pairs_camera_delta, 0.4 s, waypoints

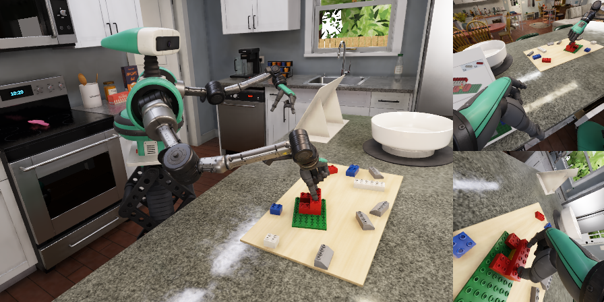R 272 122 955, 35 90 28, 26 -37 89, 31, tips 16 15 124, 16 79 126, 7 44 74, -10 40 66, -21 39 60. L 272 -195 1506, -26 97 -3, -75 -18 64, 72, tips 15 12 123, 16 -106 124, 6 -43 75, -10 -40 67, -21 -39 59. Base. Camera 1468, -7 -93 -36

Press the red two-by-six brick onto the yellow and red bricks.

R: position x=+0 y=-3 z=-1 rotation rx=-0.2 ry=-0.2 rz=+0.5 grip=+1 thumb thumb_x=+0 thumb_y=+1 thumb_z=+0 index index_x=+1 index_y=+1 index_z=+0 middle middle_x=+0 middle_y=+0 middle_z=+0 ring ring_x=+0 ring_y=+0 ring_z=+0 little little_x=+0 little_y=-1 little_z=+0 | L: position x=+2 y=+1 z=-1 rotation rx=+0.1 ry=+0.0 rz=+0.1 grip=+1 thumb thumb_x=+0 thumb_y=+0 thumb_z=+0 index index_x=+0 index_y=+0 index_z=+0 middle middle_x=+0 middle_y=+0 middle_z=+0 ring ring_x=+0 ring_y=+0 ring_z=+0 little little_x=-1 little_y=+0 little_z=+0 | base forward=+0 left=+0 turn_left=+0.0
